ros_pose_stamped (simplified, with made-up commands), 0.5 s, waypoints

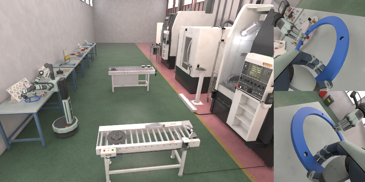R 435 52 923, 0 -1 -100, 0 100 -1, 22, tips 13 23 104, 20 57 105, 6 57 105, -9 34 49. L 436 284 923, 0 -1 -100, 0 100 -1, 22, tips 13 -21 104, 20 -55 105, 5 -55 105, -8 -34 50. Base. Camera -1189 3054 2307, -12 -91 -41, -99 12 1
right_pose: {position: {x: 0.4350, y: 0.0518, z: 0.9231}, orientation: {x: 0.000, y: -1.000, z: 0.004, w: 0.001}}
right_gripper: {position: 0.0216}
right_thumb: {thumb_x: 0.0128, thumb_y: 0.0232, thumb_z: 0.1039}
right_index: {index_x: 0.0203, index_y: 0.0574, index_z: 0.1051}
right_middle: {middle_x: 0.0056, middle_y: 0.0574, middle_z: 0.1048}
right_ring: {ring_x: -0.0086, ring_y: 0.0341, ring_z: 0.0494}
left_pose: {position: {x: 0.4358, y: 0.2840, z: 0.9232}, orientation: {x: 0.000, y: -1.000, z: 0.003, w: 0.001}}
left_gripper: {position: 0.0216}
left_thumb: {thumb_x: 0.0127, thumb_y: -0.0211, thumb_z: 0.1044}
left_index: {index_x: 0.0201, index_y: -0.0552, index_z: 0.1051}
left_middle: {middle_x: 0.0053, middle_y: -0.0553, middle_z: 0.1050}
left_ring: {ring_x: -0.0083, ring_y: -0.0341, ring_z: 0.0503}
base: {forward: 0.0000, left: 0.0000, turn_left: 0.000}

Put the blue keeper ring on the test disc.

right_pose: {position: {x: 0.4391, y: -0.0797, z: 0.9331}, orientation: {x: -0.004, y: -1.000, z: 0.004, w: 0.002}}
right_gripper: {position: 0.0071}
right_thumb: {thumb_x: 0.0147, thumb_y: 0.0409, thumb_z: 0.0981}
right_index: {index_x: 0.0189, index_y: 0.0470, index_z: 0.1021}
right_middle: {middle_x: 0.0050, middle_y: 0.0469, middle_z: 0.1009}
right_ring: {ring_x: -0.0086, ring_y: 0.0359, ring_z: 0.0475}
left_pose: {position: {x: 0.4411, y: 0.1625, z: 0.9332}, orientation: {x: 0.002, y: -1.000, z: 0.003, w: 0.006}}
left_gripper: {position: 0.0069}
left_thumb: {thumb_x: 0.0149, thumb_y: -0.0412, thumb_z: 0.0983}
left_index: {index_x: 0.0187, index_y: -0.0449, index_z: 0.1021}
left_middle: {middle_x: 0.0046, middle_y: -0.0450, middle_z: 0.1012}
left_ring: {ring_x: -0.0083, ring_y: -0.0346, ring_z: 0.0478}
base: {forward: -0.0003, left: -0.0005, turn_left: 0.000}
